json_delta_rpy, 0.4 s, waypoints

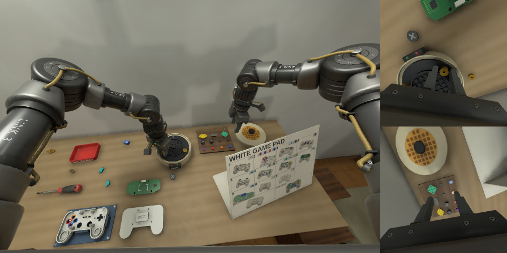R 624 -248 156, 0 0 -100, -100 -5 0, 50. L 531 118 77, 0 0 -100, 55 84 0, 28. Base. Camera 155 -28 700, 65 0 -76, -1 -100 -2

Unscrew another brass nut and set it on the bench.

{"right": {"position": {"x": -0.1, "y": -0.6, "z": 0.2}}, "left": {"position": {"x": 0.3, "y": 0.0, "z": 0.1}, "rotation": {"roll": -0.1, "pitch": -0.1, "yaw": -57.5}}, "base": {"forward": 0.0, "left": -0.3, "turn_left": 0.0}}
